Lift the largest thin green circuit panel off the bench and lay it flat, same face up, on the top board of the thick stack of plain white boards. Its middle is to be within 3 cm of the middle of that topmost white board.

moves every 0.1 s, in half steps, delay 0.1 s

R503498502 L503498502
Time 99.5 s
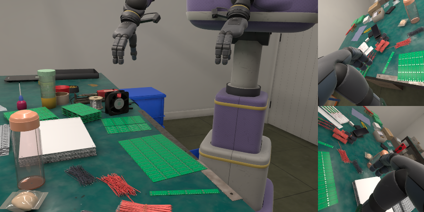C516 R475524475500600500461500408083t517489604i526592607m507592607e486463570 L548519454501600501540499592083t517511604i526408607m507408607e634479467

R503500502 L503500502
R502508501e504512500 L502508501e500510500
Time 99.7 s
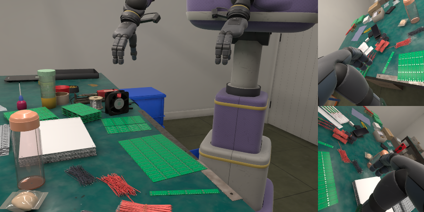C516 R475524475501600500461500408083t517489604i526592607m507592607e486463570 L548519454501600501540499592083t517511604i526408607m507408607e634479467

R502518501e504526500 L502518501e500522500
R503528502e504536500 L502528501e500534500
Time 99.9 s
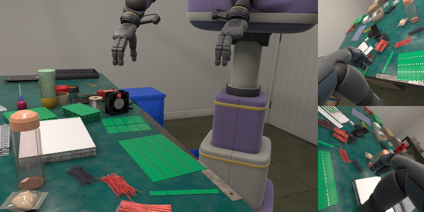C516 R475526475501600500461500408083t517489604i526592607m507592607e487464570 L548520454501600501540499592083t517511604i526408607m507408607e634479468

R503536502e504542500 L502536501e500540500
R502544501e507548500 L503546502e502542501
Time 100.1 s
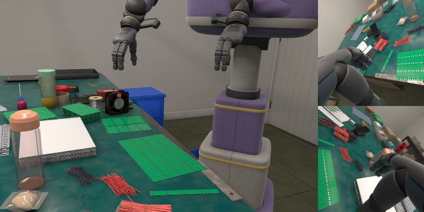C516 R475529475501600500461500408083t517489604i526592607m507592607e487467570 L548524454501600501540499592083t517511604i526408607m507408607e633483468

R502550501e508548498 L503552502e502542501
R503544499e505544499 L504546500e502542501
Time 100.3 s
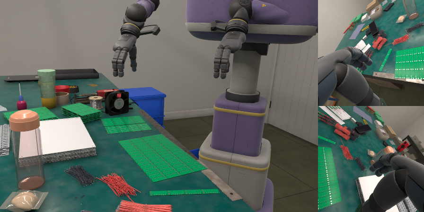C516 R475535475501600500461500408083t517489604i526592607m507592607e488473570 L548530454501600501540499592083t517511604i526408607m507408607e633487468

R504538500e503542499 L503540499e501542498
R502536501e503542499 L502538501e501542498
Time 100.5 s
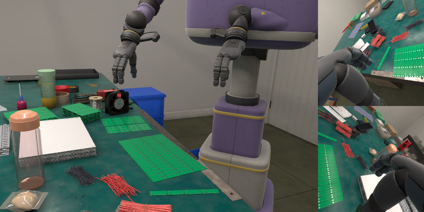C516 R475540475501600500461500408083t517489604i526592607m507592607e489477569 L548535454501600501540499592083t517511604i526408607m507408607e634492468

R502540501e504542500 L502538501e500542500
R503538502e503542499 L503536502e500542500
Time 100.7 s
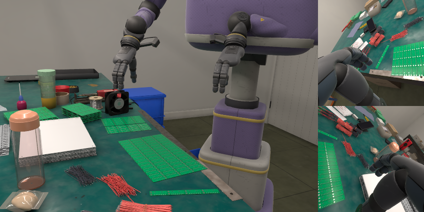C516 R475544475501600500461500408083t517489604i526592607m507592607e489482569 L548540454501600501540499592083t517511604i526408607m507408607e634497468

R503538502e502542501 L502538501e501542498
R503540502e503542499 L502542501e501542498
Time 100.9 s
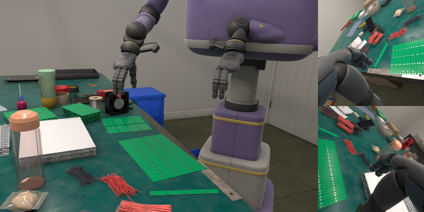C516 R475549475501600500461500408083t517489604i526592607m507592607e490487569 L548544454501600501540499592083t517511604i526408607m507408607e634501468

R502538501e503542499 L502538501e500542500
R502538501e503542499 L503538502e500542500
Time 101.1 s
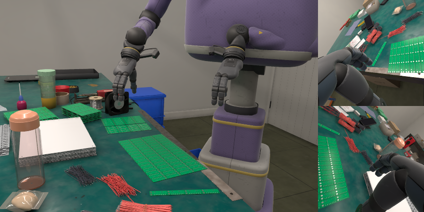C516 R475554475501600500461500408083t517489604i526592607m507592607e490491569 L548549454501600501540499592083t517511604i526408607m507408607e634506467

R503538502e503542499 L503540502e501542498
R503536502e500540500 L503538502e500542496
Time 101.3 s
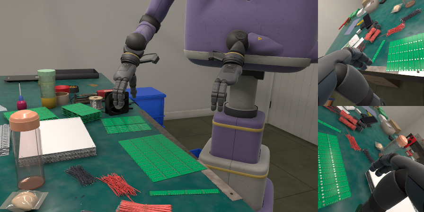C516 R475558475501600500461500408083t517489604i526592607m507592607e490496569 L548553454501600501540499592083t517511604i526408607m507408607e634510467

R502538501e500542500 L502538501e499540490
R502538501e503542499 L502538501e498538483
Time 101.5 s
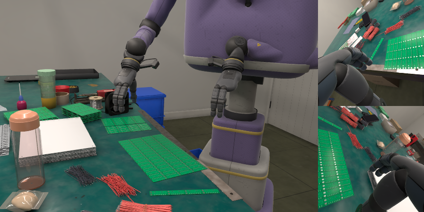C516 R475561475501600500461500408083t517489604i526592607m507592607e490500569 L548556454501600501540499592083t517511604i526408607m507408607e634515467

R502538501e503542499 L502538501e498538480
R502538501e503542499 L502540501e497540485
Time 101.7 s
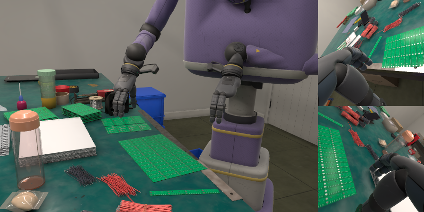C516 R475567475501600500461500408083t517489604i526592607m507592607e490505569 L548562454501600501540499592083t517511604i526408607m507408607e633519465

R503538502e503542499 L503540502e499540486
R503536502e503542499 L503538502e499538478
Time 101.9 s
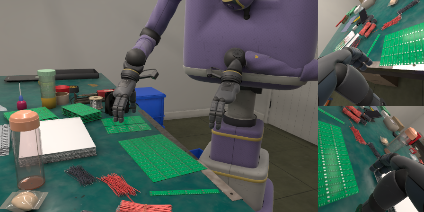C516 R475572475501600500461500408083t517489604i526592607m507592607e491510569 L548567454501600501540499592083t517511604i526408607m507408607e633523464

R502532501e502540501 L502532501e495536469
R503524499e500536500 L503524499e492530465
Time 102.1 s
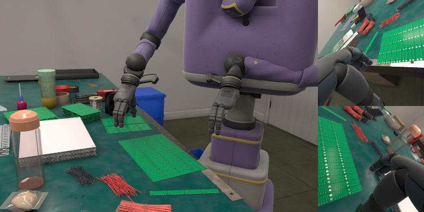C516 R475576475501600500461500408083t517489604i526592607m507592607e491514569 L548571454501600501540499592083t517511604i526408607m507408607e633528461

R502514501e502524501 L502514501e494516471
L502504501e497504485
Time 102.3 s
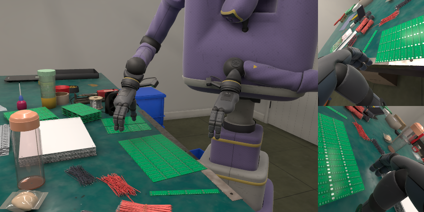C516 R475578475501600500461500408083t517489604i526592607m507592607e491518569 L548573454501600500540499592083t517511604i526408607m507408607e632531458

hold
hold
